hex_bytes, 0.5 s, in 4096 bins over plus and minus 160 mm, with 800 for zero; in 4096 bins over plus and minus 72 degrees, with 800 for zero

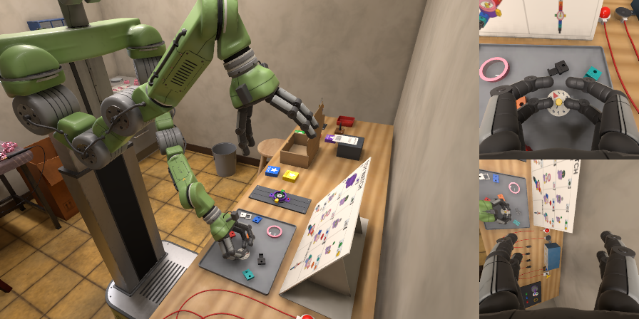R 64 262 497, 42 90 -9, 84 -42 -35, 126, tips 18 -74 147, 18 74 147, -18 74 147, -18 -74 147. L -14 719 586, 65 68 -33, -45 0 -89, 16, tips 18 16 130, 18 -16 131, -18 -16 130, -18 16 130. Base. Camera 748, -3 53 85, 100 5 0

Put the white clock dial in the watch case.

8008008008008008000008008008008008008008008008008008008007E37F781B800800800F3A8007C48048008428018008367FF8007BD800800800800
